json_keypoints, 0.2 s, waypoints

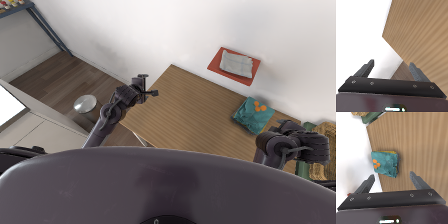R 322 -422 229, 48 -30 -82, -70 43 -57, 100. L 508 163 238, 76 -8 -64, -64 0 -77, 100. Base. Camera 116 8 723, 47 5 -88, 10 -99 0
{"right": {"points": [264.3, -385.8, 327.5, 364.0, -447.9, 262.6, 280.0, -395.8, 194.6]}, "left": {"points": [416.4, 172.4, 314.6, 469.4, 162.7, 191.8, 546.6, 163.1, 283.7]}, "base": [0.0, 0.0, 0.000]}

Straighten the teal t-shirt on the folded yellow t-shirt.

{"right": {"points": [259.7, -385.8, 329.1, 359.7, -448.0, 264.8, 275.9, -396.2, 196.3]}, "left": {"points": [417.0, 171.8, 314.2, 470.0, 162.2, 191.3, 547.3, 162.5, 283.2]}, "base": [0.0, 0.0, 0.001]}
